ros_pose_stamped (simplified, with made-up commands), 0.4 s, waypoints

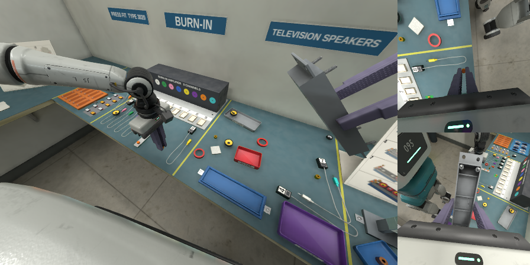R 407 -157 381, -14 62 -77, 99 16 -5, 57. L 400 259 112, 0 0 -100, -98 22 0, 11. Base. Camera 145 24 532, 64 21 -74, 31 -95 0
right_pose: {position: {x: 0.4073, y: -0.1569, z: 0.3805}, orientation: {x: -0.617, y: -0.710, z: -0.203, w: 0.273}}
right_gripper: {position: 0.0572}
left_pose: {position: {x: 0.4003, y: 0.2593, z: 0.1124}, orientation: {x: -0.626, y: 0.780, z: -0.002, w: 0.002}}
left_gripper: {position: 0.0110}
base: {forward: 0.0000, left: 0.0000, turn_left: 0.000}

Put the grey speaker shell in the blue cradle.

right_pose: {position: {x: 0.4419, y: -0.0576, z: 0.2582}, orientation: {x: -0.735, y: -0.659, z: -0.071, w: 0.142}}
right_gripper: {position: 0.0494}
left_pose: {position: {x: 0.4003, y: 0.2596, z: 0.1122}, orientation: {x: -0.626, y: 0.780, z: -0.002, w: 0.001}}
left_gripper: {position: 0.0084}
base: {forward: -0.0001, left: 0.0000, turn_left: 0.000}
